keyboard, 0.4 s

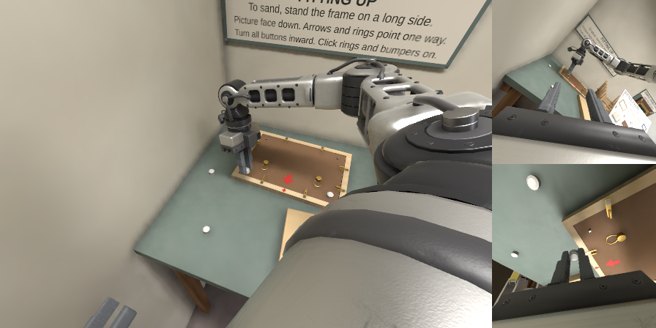R 0 470 441, 14 95 -28, 66 12 75, 16. L -191 387 71, 37 0 93, 78 -55 -31, 49. Base. Head -47 46. Camera 539, 0 72 70, 100 0 0

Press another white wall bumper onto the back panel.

R> d43 w122 i8 e2 j12 x16
